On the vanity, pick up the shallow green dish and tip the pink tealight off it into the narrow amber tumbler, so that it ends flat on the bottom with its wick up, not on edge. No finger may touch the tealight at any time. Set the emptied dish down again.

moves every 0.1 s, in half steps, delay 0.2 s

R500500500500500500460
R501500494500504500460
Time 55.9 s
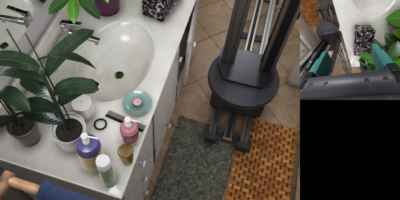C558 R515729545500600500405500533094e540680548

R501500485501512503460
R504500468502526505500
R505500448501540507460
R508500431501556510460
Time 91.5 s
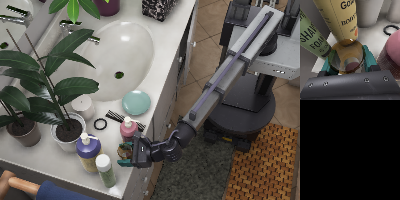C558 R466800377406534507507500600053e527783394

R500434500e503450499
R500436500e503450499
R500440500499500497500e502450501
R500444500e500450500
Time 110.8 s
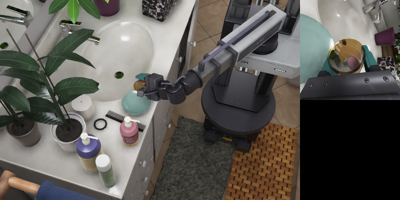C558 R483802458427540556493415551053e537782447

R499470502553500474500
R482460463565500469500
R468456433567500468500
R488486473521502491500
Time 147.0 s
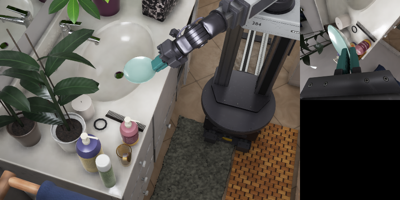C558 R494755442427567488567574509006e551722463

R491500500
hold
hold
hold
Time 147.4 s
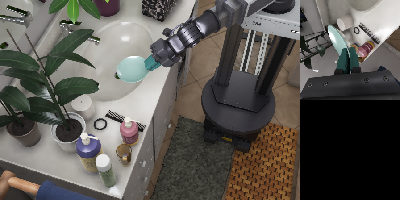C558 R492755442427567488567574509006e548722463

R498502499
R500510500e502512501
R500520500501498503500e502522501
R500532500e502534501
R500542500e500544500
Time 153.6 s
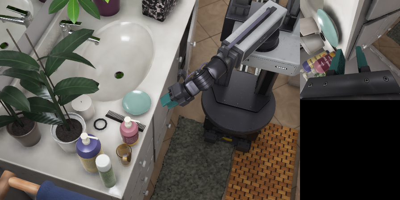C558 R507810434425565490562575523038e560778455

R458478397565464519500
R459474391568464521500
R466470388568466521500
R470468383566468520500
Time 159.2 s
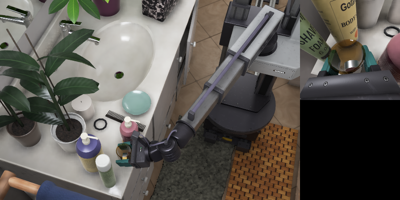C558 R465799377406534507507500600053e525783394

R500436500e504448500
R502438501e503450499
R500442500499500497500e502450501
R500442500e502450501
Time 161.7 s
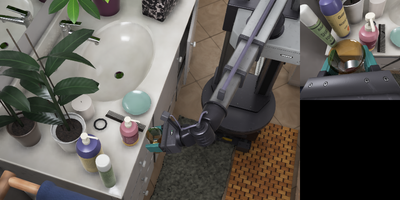C558 R494782383414549514520507598053e549758399

R522546548483522468500
R522544546483524468500
R522540546483524468500
R522538546483524468500
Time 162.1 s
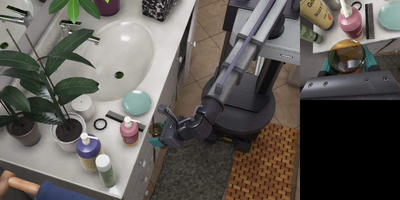C558 R499792394431570519538512592053e546758405

R522536546482522470500
R523534545482522470500
R523532545483522468500
R523528545483524468500
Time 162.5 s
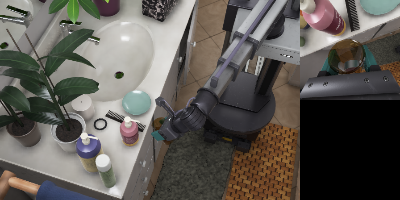C558 R503798401447583520553513584053e542758413

R522524544483522468500
R522522544482524470500
R522518544484522471500
R518516542484522471500
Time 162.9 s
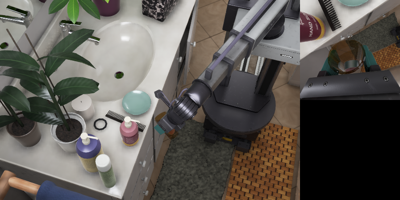C558 R507803410469594516567510574053e538758423

R510512540483522468500
R497508539481520469500
R464504542477514471500
R431500542473506474500
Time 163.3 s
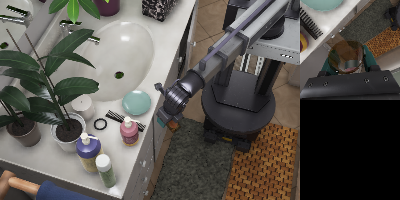C558 R510806418490599508578503562053e531758433

R411498538473500478500
R408496534474500481500
R429494525480500487500
R450496516486500492500
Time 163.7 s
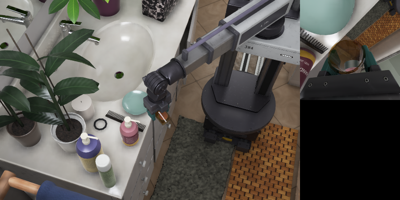C558 R495806426508599489581500559053e512758445

R477498508
R492500502498500499500
hold
R500500500
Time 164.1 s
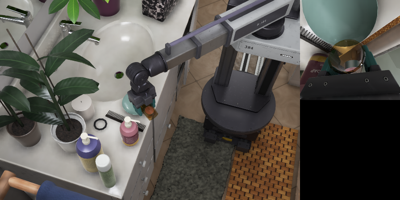C558 R489805428512598483581500559053e504758449

hold
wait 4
R500488500479500484500
R500478500464500474500
R499494502489500492500
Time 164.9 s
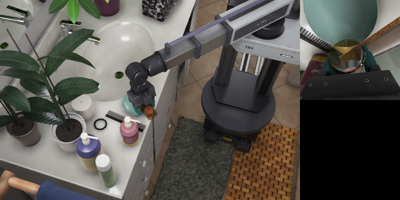C558 R489804428517596476581500559053e503758451

R500514500524500518500
R502518496530500523500
R500508500512500511500
R499500502500500500500
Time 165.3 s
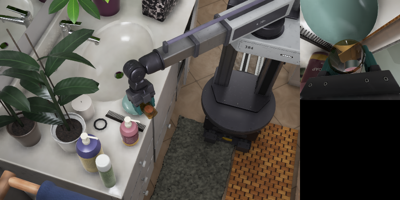C558 R489805428512598483581500559053e504758449

hold
hold
hold
R500486500476500482500
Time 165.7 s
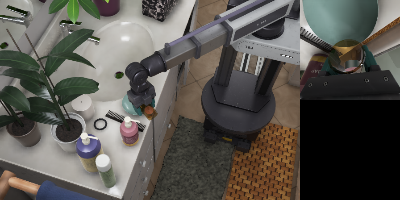C558 R489805428512598483581500559053e504758449

R499472502459500471500
R498492504487500491500
R500516500528500520500
R503520495536500526500
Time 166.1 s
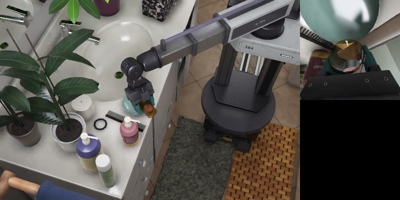C558 R488803429522593469581500559053e500758455

R501508498516500513500
R499500502500500500500
hold
R500500500
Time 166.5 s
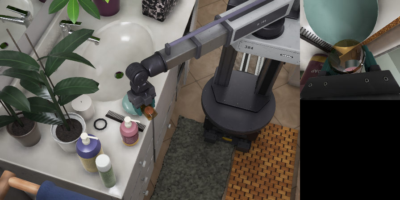C558 R489805428512598483581500559053e504758449

hold
hold
R499484502474500481500
R499470502455500469500
R498490504483500489500
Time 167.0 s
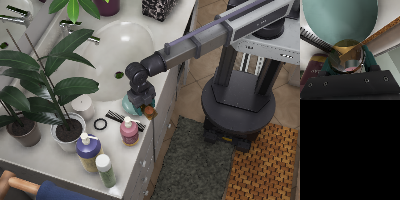C558 R489805428513598482581500559053e503758451

R500518500530500521500
R502524496539500528500
R501510498517500514500
R499500502
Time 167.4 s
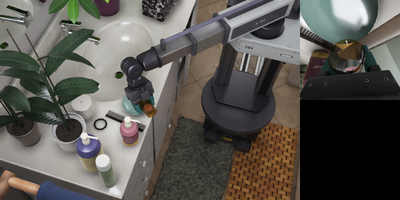C558 R489805428513598482581500559053e504758450

hold
hold
hold
R500496500494500494500
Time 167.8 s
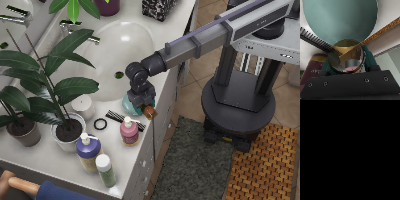C558 R489805428512598483581500559053e504758450

R500482500471500477500
R499466502455500466500
R499488502483500489500
R500518500529500523500
R502528496544500533500
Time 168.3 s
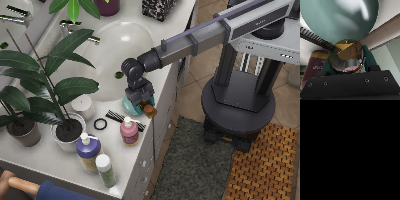C558 R489802429525590466581500559053e499758457

R501514498527500522500
R499504502506500506500
R500500500496500498500
hold
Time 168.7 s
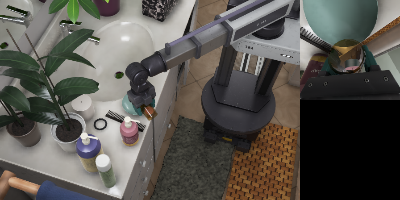C558 R489806428511598485581500559053e505758449

hold
hold
R500498500497500496500
R500494500489500492500
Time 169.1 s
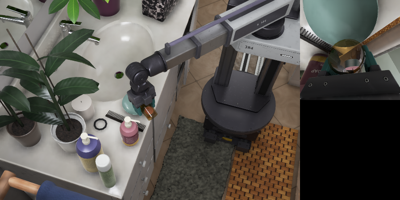C558 R489805428512598483581500559053e504758450

R499478502466500475500
R498464504453500465500
R499488502483500489500
R501520498530500521500
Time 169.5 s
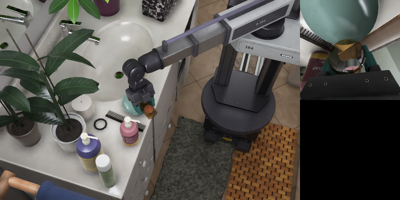C558 R489802429524591467581500559053e499758456

R503530495545500534500
R501518498532500524500
R500506500511500508500
R500500500500500500500
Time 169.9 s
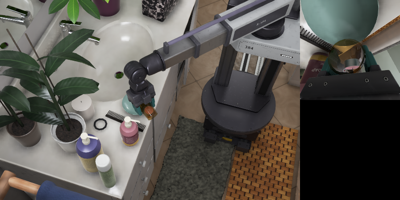C558 R489805428511598485581500559053e504758449

R500498500495500497500
R500498500496500498500
hold
hold
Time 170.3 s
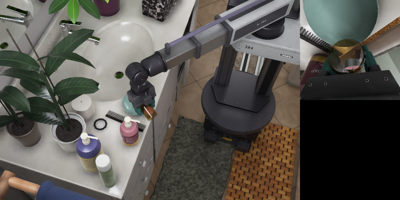C558 R489805428512598483581500559053e504758450

hold
R503498499495500497492
R504496497490500492500
R501494498487500491500
R500494500489500492500
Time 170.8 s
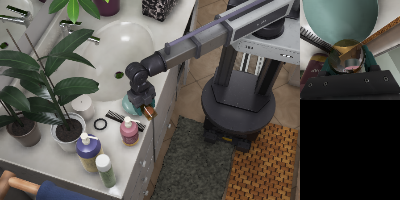C558 R489805428514597480581500559053e504758450

R500496500492500493500
hold
hold
hold
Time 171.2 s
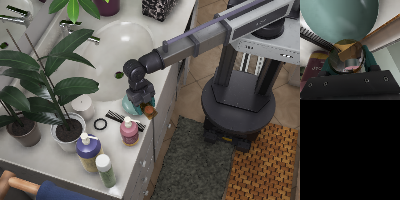C558 R489804428518595475581500559053e502758452

R499482502476500482500
R499468502461500472500
R496490503487500491500
R501522498528500520500
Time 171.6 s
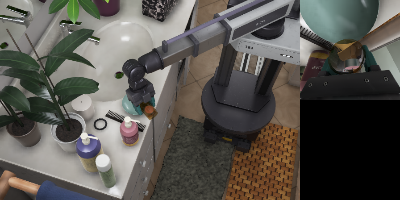C558 R489802428524592467581500559053e498758457

R502526496534500525500
R500510500514500512500
hold
hold
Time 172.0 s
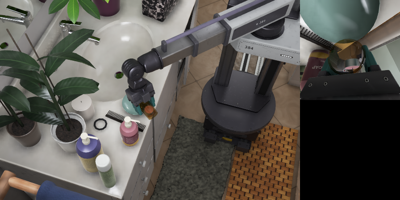C558 R489804428518595476581500559053e502758452

hold
R500480500474500481500
R499462502458500468500
R498488504485500490500
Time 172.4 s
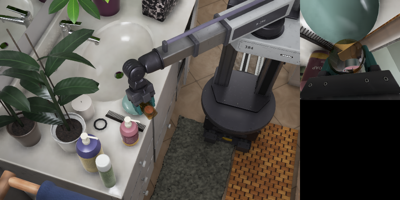C558 R489803428521593471581500559053e501758454

R500524500530500521500
R505530496538500527500
R501512498516500513500
hold
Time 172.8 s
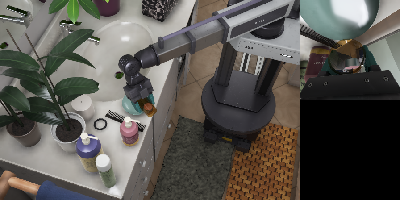C558 R489804428519595475581500559053e502758452

R500500500498500499500
R500500500
hold
hold
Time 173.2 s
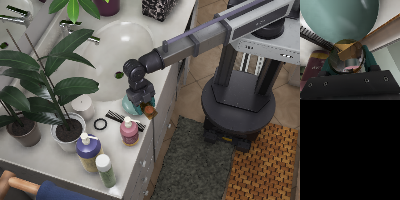C558 R489804428518595475581500559053e502758452

R499476502471500477500
R498456504451500464500
R498484504480500487500
R501524498530500521500
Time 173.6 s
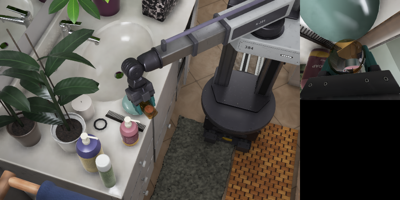C558 R489801428528588461581500559053e498758458

R503536495543500530500
R498520499528500520500
R499504502506500506500
R500498500498500499500
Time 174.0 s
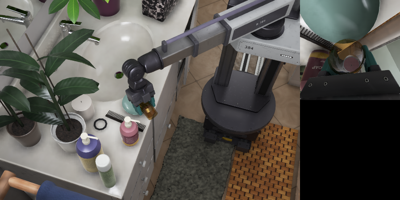C558 R489804428518596476581500558053e502758452

R500496500495500497500
hold
hold
hold
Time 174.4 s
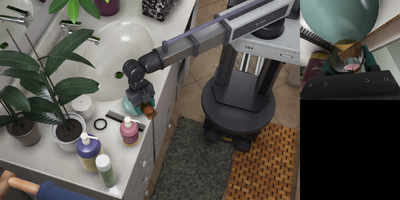C558 R489804428518595475581500559053e502758453

R500498500496500498500
R500492500490500492500
R499472502468500476500
R498454504453500465500
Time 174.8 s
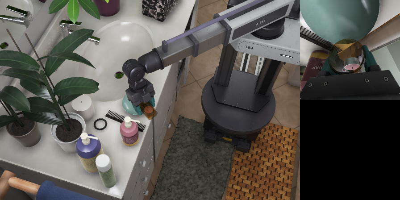C558 R489804428520594472581500559053e501758453

R498484504483500489500
R503526499530500521500
R505540496545500534500
R501524498532500524500
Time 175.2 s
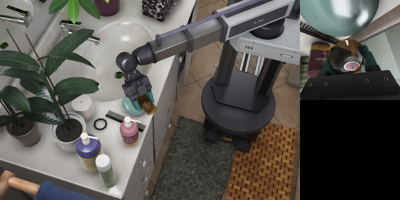C558 R489803428523592468581500558053e498758457

R499506502511500508500
R500498500498500499500
hold
hold
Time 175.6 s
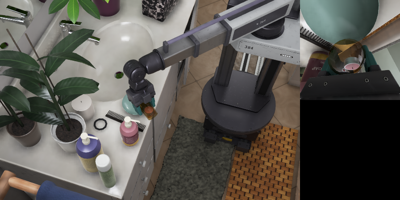C558 R489804428517595476581500558053e502758452

hold
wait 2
R500498500496500495500
R500492500487500491500
R499470502464500474500
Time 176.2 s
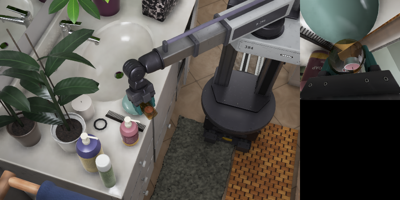C558 R489804428519595474581500558053e502758453

R498452504451500464500
R498484504483500489500
R501528498530500521500
R503542495547500535500
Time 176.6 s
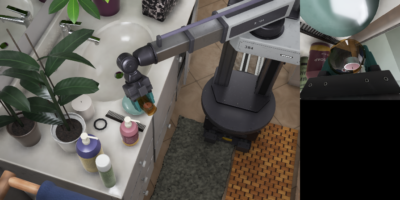C558 R489800428530586458581500558053e496758461

R501526498534500525500
R499508502513500509500
R500500500500500500500
R500498500
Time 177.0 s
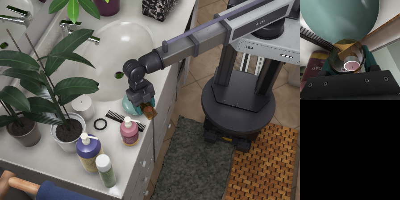C558 R489804428517596476581500558053e503758452

hold
hold
R500496500495500497500
R500490500487500491500
R499468502464500474500
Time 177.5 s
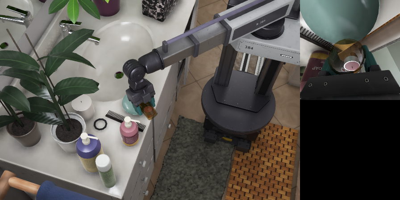C558 R489804428518595475581500558053e502758453

R498452504451500464500
R498484504483500489500
R501528498531498522500
R503542495548498533500
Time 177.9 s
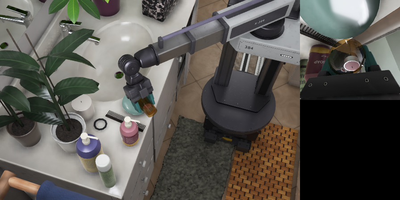C558 R489798428532583455581500558053e496758461

R501526498532500524500
R499508502
R502498501500500500500
hold
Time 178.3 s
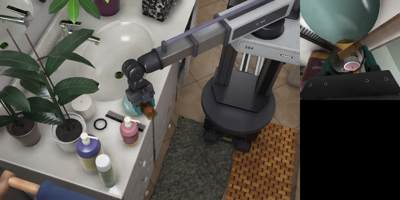C558 R489804428517596476581500559053e503758452

hold
R500500500
hold
hold
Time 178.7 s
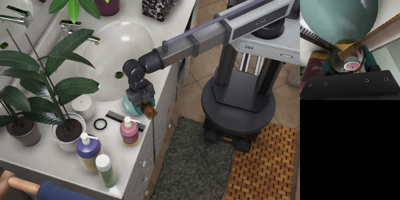C558 R489804428518595475581500559053e502758452

hold
R500496500493500496500
R500488500483500489500
R499466502461500472500
R497450505449500463500
R496484503483500489500
R501530498531500522500
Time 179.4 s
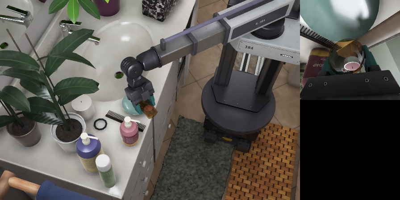C558 R489800428529587461581500559053e496758460

R504546493547500535500
R501530498536500526500
hold
R500500500502500501500
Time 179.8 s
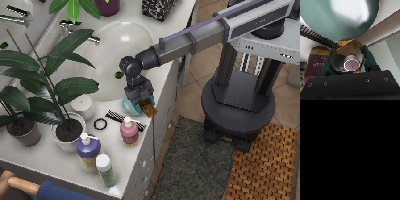C558 R489804428519595474581500559053e502758453

hold
hold
hold
R500494500492500493500
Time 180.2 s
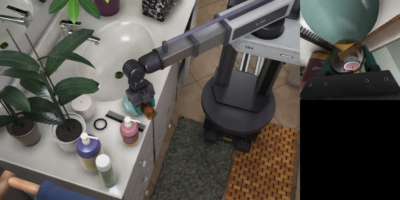C558 R489804428518595475581500559053e502758452

R500484500480500487500
R498462504457500470500
R497444505448500462500
R498482504484500487500
